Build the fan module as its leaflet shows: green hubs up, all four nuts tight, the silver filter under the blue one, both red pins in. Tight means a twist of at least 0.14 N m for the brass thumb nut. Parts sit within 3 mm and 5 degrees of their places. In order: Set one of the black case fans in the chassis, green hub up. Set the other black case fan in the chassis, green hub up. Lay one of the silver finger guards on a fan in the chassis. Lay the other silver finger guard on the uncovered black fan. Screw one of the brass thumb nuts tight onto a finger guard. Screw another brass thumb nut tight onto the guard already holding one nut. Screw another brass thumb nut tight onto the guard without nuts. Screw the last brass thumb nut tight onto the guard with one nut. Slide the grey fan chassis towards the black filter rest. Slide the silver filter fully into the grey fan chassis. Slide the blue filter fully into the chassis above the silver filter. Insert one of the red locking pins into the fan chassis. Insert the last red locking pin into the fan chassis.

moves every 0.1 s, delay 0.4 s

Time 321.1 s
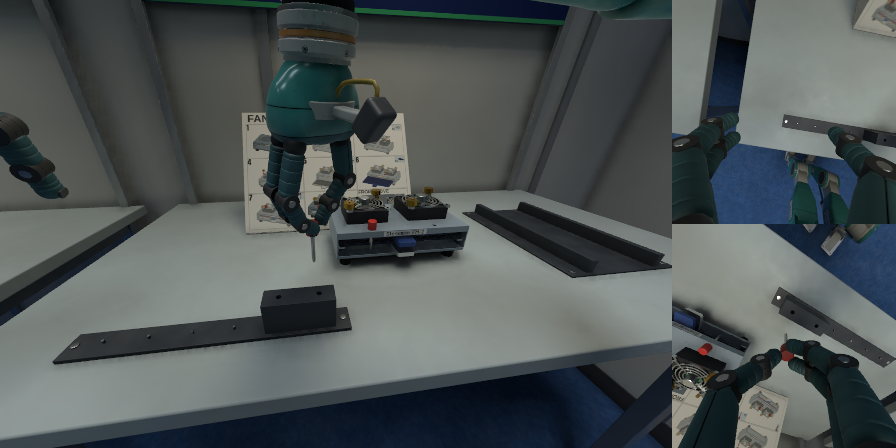C525 R500522316491597522421507439005t500489645i512510646m488512647e580475287 L421512297494596527597499525098t500558646i512443647m488443646e365450236 E503525

R542493530493508499500
R542494530490508498500
R541495530489507497500
R541498530489506496500
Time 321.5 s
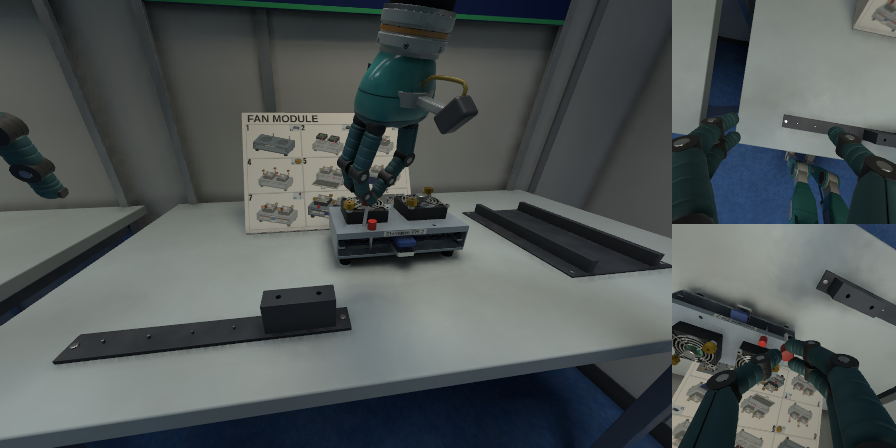C525 R516519327489594532415507449005t500489645i512510646m488512647e592475283 L421512297494596527597499525098t500558646i512443647m488443646e365450236 E503525

R536500526492504497500t500511495
R526503519496502498500m500489495
R516503511i500493497
R507502505
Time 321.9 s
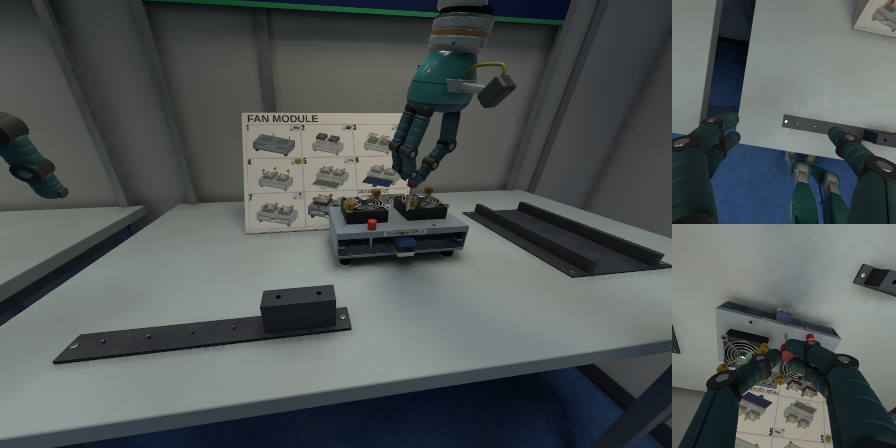C525 R537516342495598518409503460005t500489645i512510646m488512647e595470283 L421512297494596527597499525098t500558646i512443647m488443646e365450236 E503525

R503501502
Rt500512495
R500500500i500492497
hold
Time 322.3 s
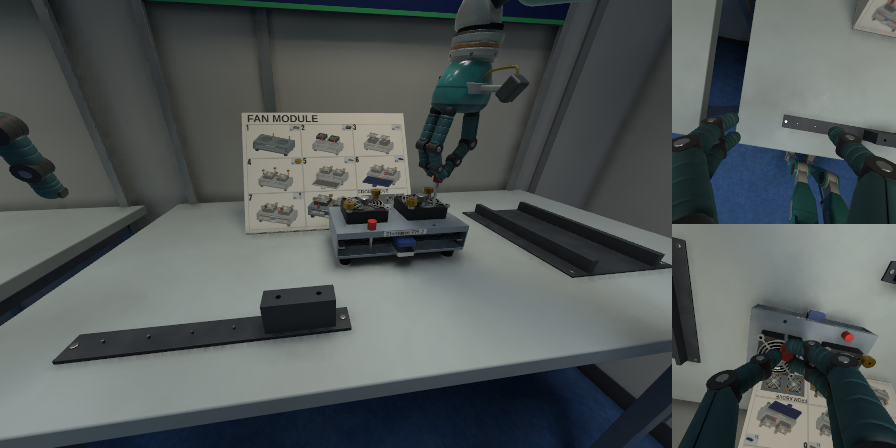C525 R548517349498599512407503462004t500489645i512510646m488511647e594470283 L421512297494596527597499525098t500558646i512443647m488443646e365450236 E503525

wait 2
R500508496
R500516492
R500518493
R500515496
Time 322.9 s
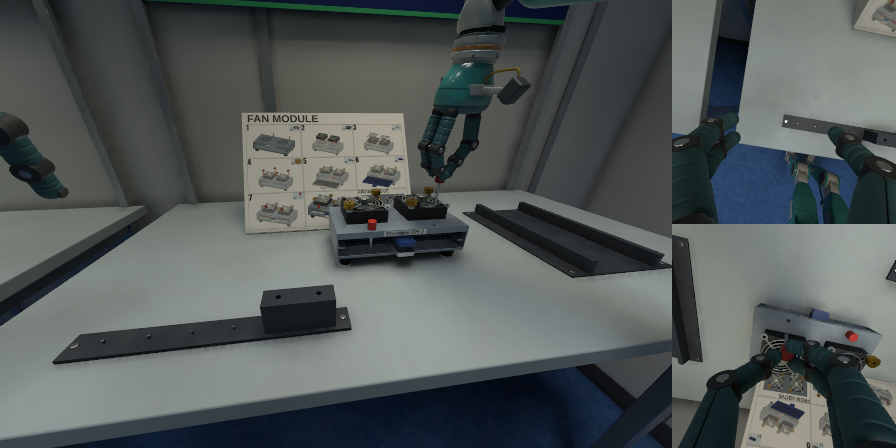C525 R548517349499599513407504462004t500489645i512509646m488511647e594470283 L421512297494596527597499525098t500558646i512443647m488443646e365450236 E503525

R500509498
R500504499
hold
hold
